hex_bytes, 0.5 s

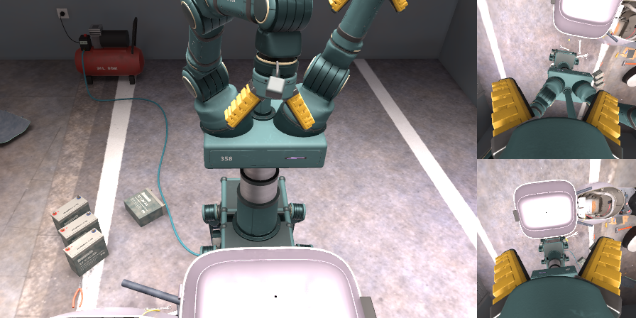R 55 435 584, -6 98 -17, -99 -8 -7, 87. L 253 332 828, 0 100 0, -100 0 -3, 87. Camera 1846, 1 66 75, 100 -1 0

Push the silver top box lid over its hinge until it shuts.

done
